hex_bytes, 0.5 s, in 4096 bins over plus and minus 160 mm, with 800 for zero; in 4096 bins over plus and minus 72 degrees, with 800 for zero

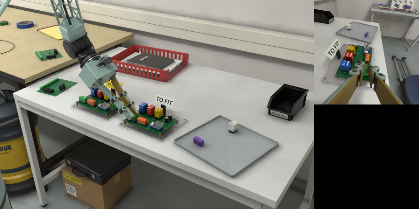R -121 695 1216, 61 66 -44, -59 0 -81, 14. Camera 753, -1 48 88, 100 3 0

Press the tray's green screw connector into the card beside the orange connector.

83F7FF7D7800800800D96
